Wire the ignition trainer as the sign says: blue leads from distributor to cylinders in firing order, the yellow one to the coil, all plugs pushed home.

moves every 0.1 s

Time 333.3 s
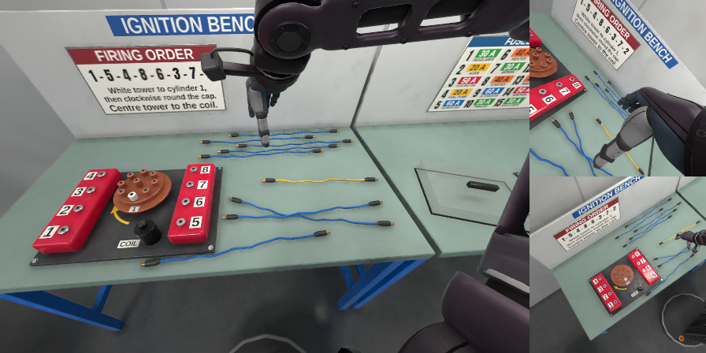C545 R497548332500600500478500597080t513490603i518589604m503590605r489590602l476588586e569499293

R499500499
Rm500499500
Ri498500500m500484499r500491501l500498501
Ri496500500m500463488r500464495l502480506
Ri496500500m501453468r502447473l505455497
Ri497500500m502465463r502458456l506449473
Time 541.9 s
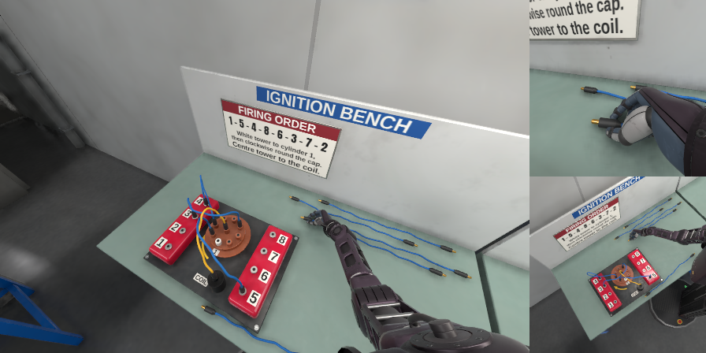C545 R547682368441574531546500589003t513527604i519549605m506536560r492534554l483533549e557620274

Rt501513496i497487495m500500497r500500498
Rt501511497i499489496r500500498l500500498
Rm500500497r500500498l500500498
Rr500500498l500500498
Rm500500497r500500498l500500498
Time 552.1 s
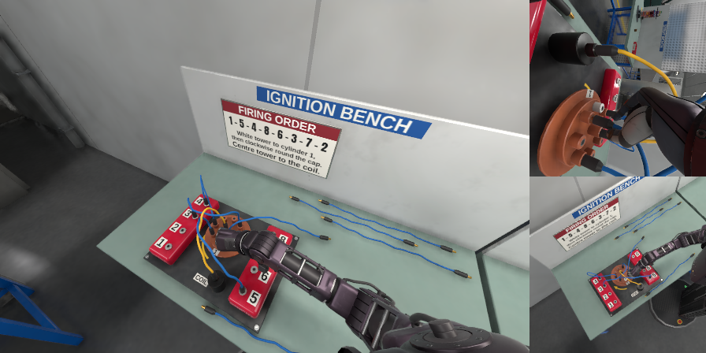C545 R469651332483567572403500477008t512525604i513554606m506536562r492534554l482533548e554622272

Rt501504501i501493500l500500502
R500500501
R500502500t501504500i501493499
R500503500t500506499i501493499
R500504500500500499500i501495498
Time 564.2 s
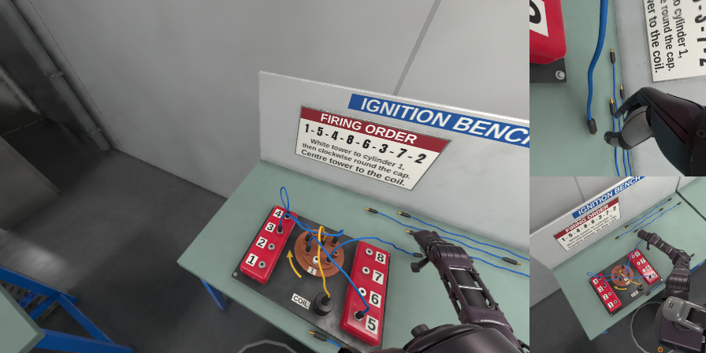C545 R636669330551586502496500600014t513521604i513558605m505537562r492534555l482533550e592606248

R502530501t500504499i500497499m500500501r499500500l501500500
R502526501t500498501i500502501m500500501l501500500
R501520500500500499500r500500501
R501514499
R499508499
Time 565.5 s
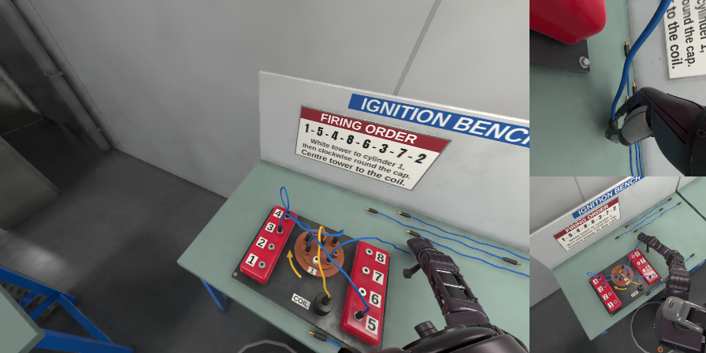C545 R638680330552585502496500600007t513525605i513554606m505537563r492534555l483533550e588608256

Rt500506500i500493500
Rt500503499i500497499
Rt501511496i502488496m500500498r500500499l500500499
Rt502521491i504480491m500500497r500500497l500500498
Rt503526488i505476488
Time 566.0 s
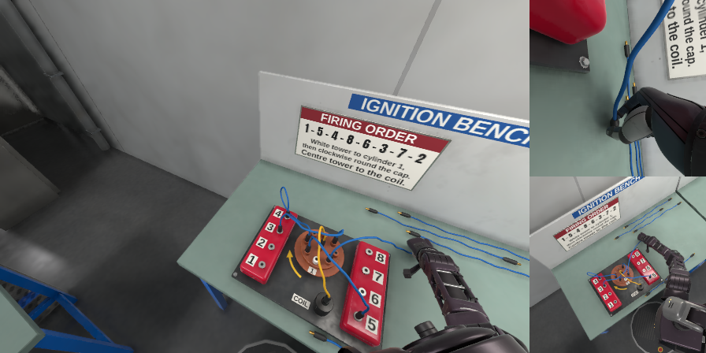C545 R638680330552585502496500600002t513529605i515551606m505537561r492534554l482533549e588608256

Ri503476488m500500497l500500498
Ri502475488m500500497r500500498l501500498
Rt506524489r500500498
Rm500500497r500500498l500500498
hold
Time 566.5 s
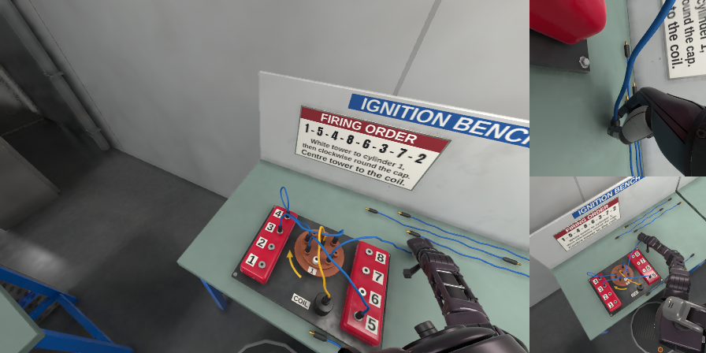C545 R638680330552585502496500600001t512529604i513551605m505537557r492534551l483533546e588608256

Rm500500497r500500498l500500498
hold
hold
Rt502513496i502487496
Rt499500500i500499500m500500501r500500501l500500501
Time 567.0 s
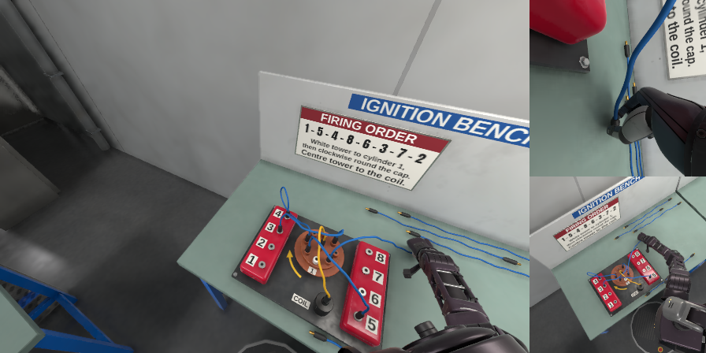C545 R638680330552585502496500600002t513529604i513551606m505537554r492534549l482533544e588608256

Rt500498500i500502500
Rt500496500i500504500
Rt500493499i500506499m500500502r500500501l500500501
Rt500494500m500500504r500500502l500500501
Ri499502500m500500504l500500501
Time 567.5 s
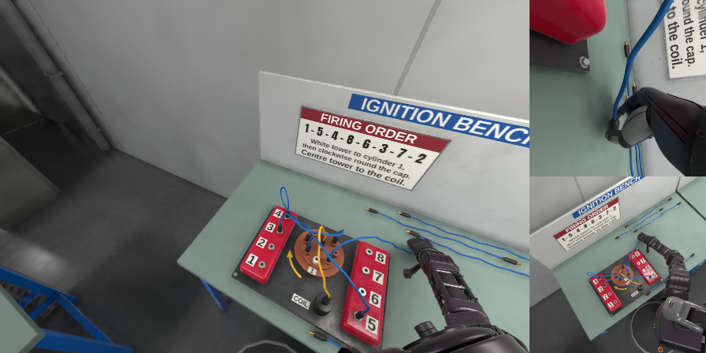C545 R638680330552585502496500600012t513522604i513558605m505537557r492533551l482533546e588608256

Rm500500505r500500502l500500501
R499498500m500499503l500500501
Rm500500502r500500502l500500501
R500498500m500500501l500500501
Rr500500502l500500501
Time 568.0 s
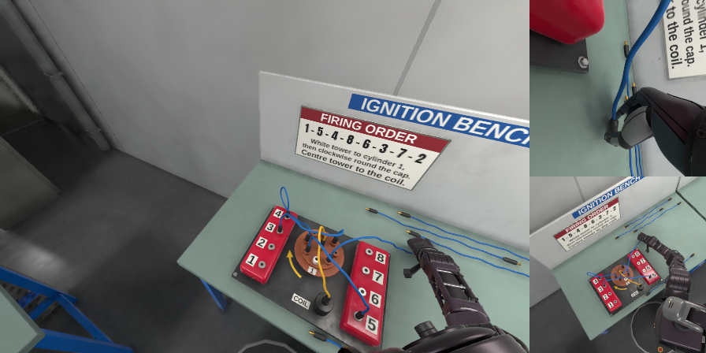C545 R638680330552585502496500600014t512520604i512558606m506536561r492533554l482533547e589608256

Rl500500503
hold
hold
R498499501t500505500i500494500
R498499502
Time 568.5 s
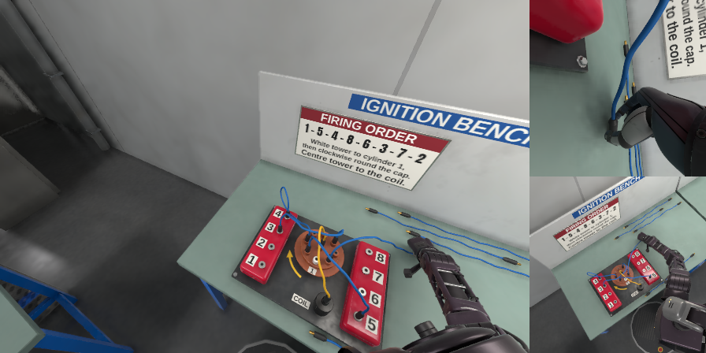C545 R638680330552585502496500600010t513523605i512555606m506536562r492533555l482533550e589608256

Rt500505500i501493500
Rt500504500i501493500
Rt500504500i501494500
Rt501506499i501494498
Rt502515495i503485494m500500498r499501498l501500498
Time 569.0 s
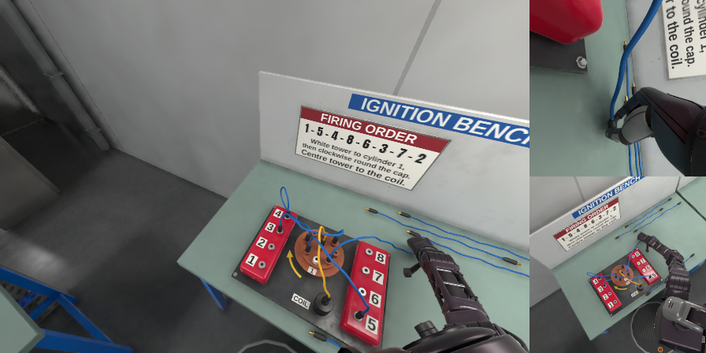C545 R638680330552585502496500600005t513525605i513550606m506536562r492533555l482533550e589608256

Rt503524490i504477489m500500497r500500497
Rt503525489i504477488
Rt502523491i503478490m500500497r500500498l501500498
Rt502515495i502485494r500500498
Rt502512497i502488496m500500497r500500498l500500498
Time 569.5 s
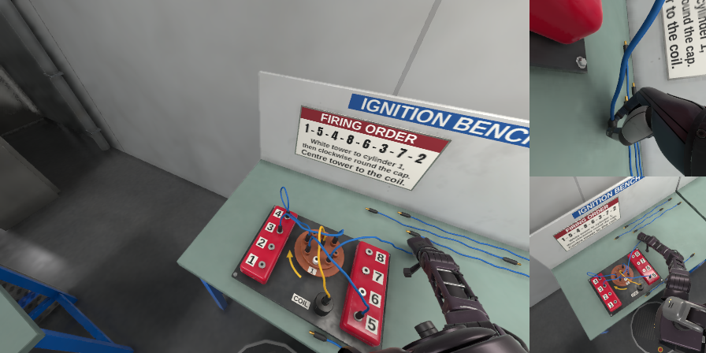C545 R638680330552585502496500600003t513527604i513549606m506536558r492534551l483533547e589608256

Rr500500498l500500498
R498492498500500501500t502513496m500500497r500500498
R496480496499500503500r500501498l500500498
R493466491499501508500
R488454486499501514500m500501498l500501498
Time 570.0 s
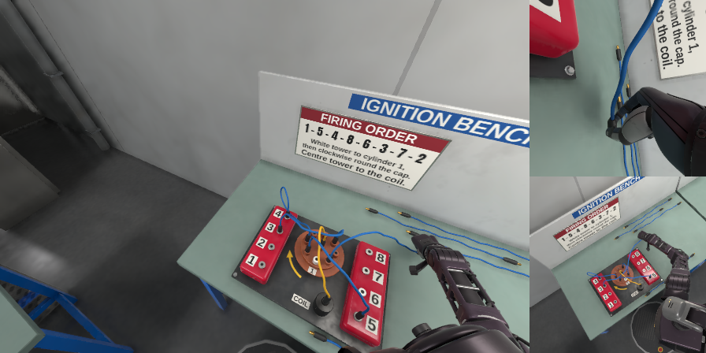C545 R636671328546589501497501600004t513527605i513550606m506536554r492534548l482533544e592606250

R483448482498501518500t501515495i502484494r499501499
R479447480497501520500t502518494i503482493e525468469
R476450480497501521500t502520492i504480491l500501500
R475453481497501522500t502522491i504478490r500501499
R475455483497501522500t503525490i505476489l500501500
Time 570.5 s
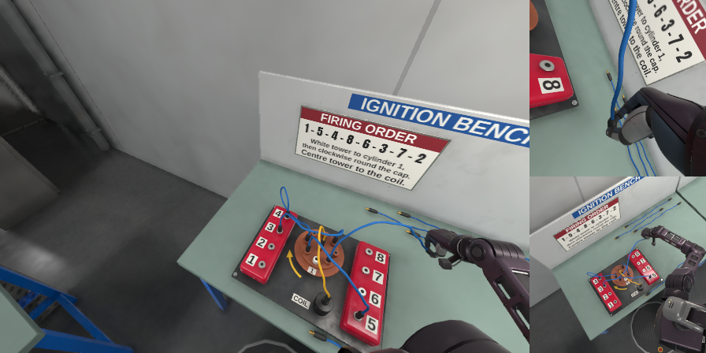C545 R627649320518598497498503600003t513527604i513549606m506537553r491535548l482534543e603592235

R474456484497501522500t503525489i505475488
R471458484496502521500
R469460485496503521500
R466462487496503521500
R462463490496503522500
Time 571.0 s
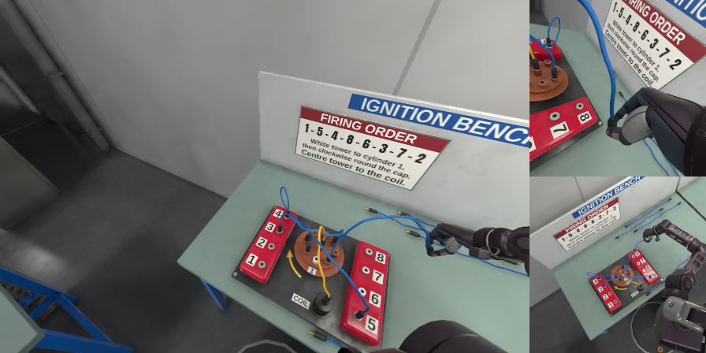C545 R610627311480597491499509600003t513527604i513549606m506537553r492536547l482535543e605586228

R458466493495503521500
R453468495495504521500e503492497
R449472498495505520500e505487498
R445475501494505520500e505491501
R443480504495506518500e502498505
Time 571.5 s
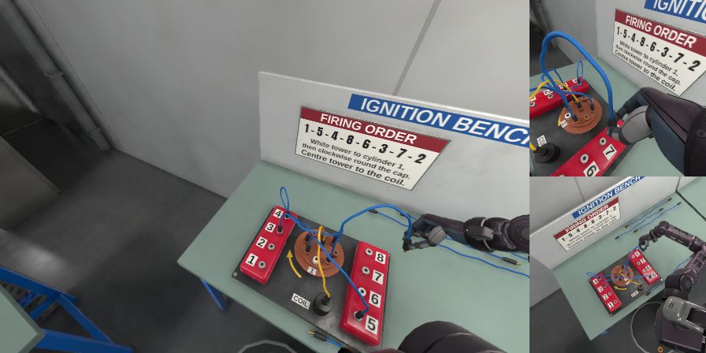C545 R585613309448584485502518598003t513528604i513549606m506537553r492536547l482535543e606582227

R442484506495506517500e500505507
R441487507496506516500e497511509
R440490507496507515500
R440493508497507515500
R440496508497508514500
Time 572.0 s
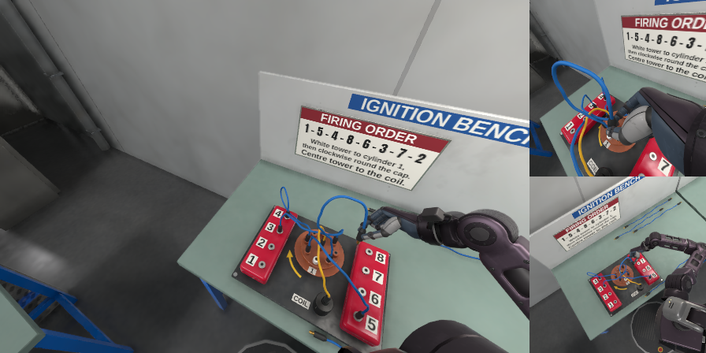C545 R556607312427567487507526596003t513528604i513549606m506537553r492536547l482535543e606586231

R440498508498508514500
R440500507499509513500e498509519
R439502507499509513500
R439504507499510512500
R439507508500510512500
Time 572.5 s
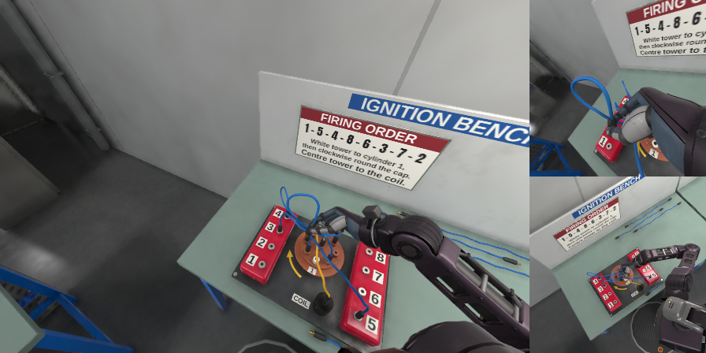C545 R526608316414550498516532594003t513528604i513550606m506537553r492536547l482535543e603593242

R440511508501511510500e452558516
R440516509502512507500
R442522510502513504500
R450529511502513499500
R464538513502513492500
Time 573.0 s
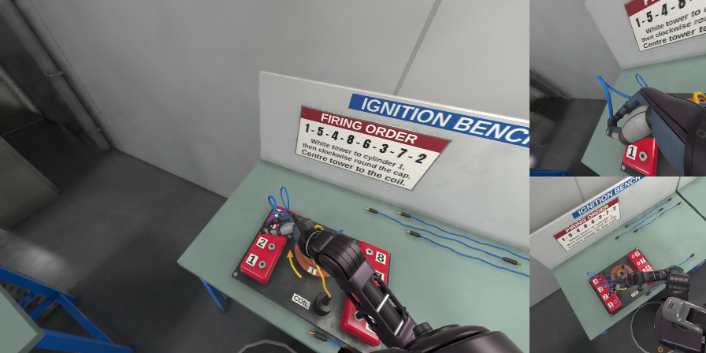C545 R500618321412544517532530590003t513528604i513549606m506537553r492536547l482535543e574620246

R480543513503512486500
R493544512503510482500
R503542510502509480500
R509541510501508480500e484504495
R512541509501508480500e488502496
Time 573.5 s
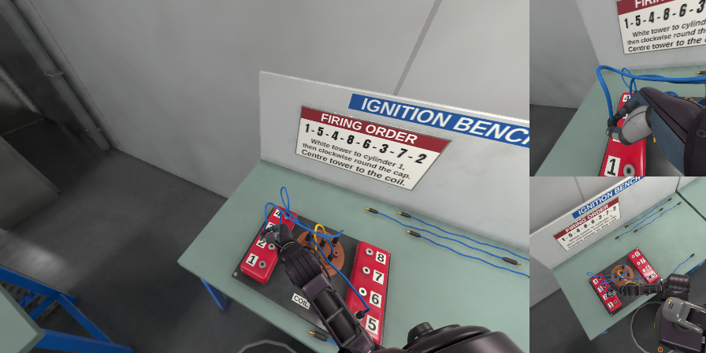C545 R500640327432566532553514584003t513527604i513549606m506537553r492536547l482535543e557626241

R515542509502507480500t501522492i504477490
R514539507501506483500t502524490i505475488
R510532505501504488500t502525489i505474487
R506521503500502493500t503526489
R502510501t502519493i503481492l500500499
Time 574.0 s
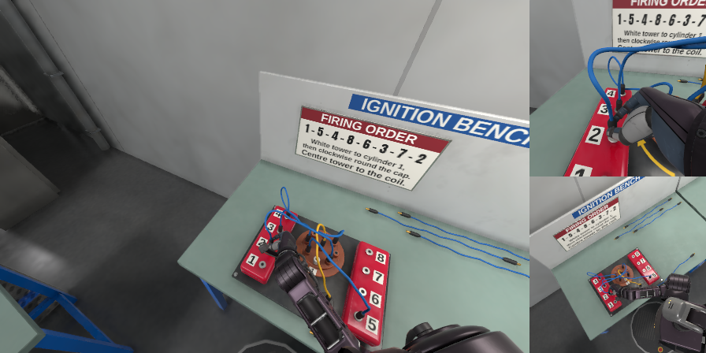C545 R506655330450578537560501580003t512527604i513549606m506537553r492536547l482535543e553627239

R500503501t502512496i502488495
hold
Rt504513496
Ri501488496
hold
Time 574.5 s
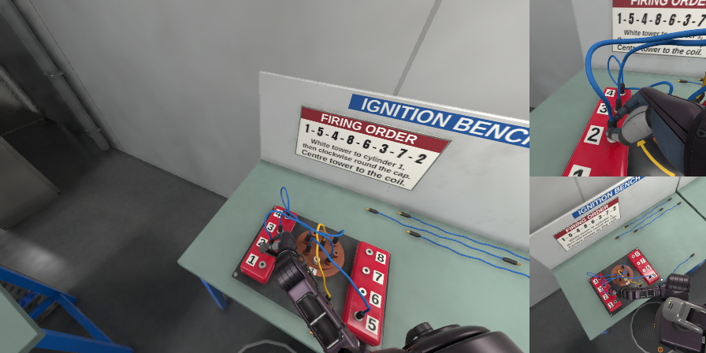C545 R506656330451579537560500580004t513526605i513549605m506537553r492536547l481535542e552627239

hold
hold
hold
R500502502
R501505503
R501506503
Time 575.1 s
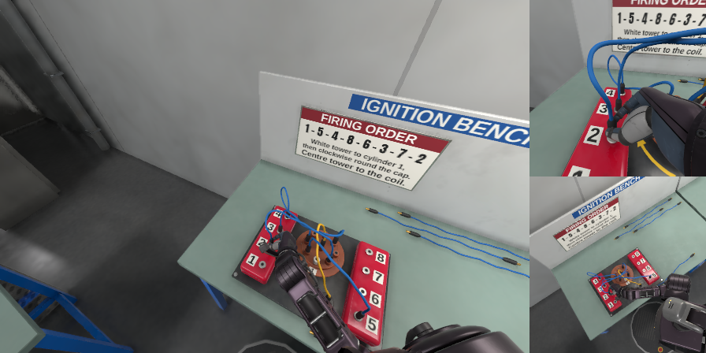C545 R507657331451579537560500580004t513526605i513549606m506537553r492536547l481535542e553627240

R500504501
R499503500
R498503500
R499504500
R499503500
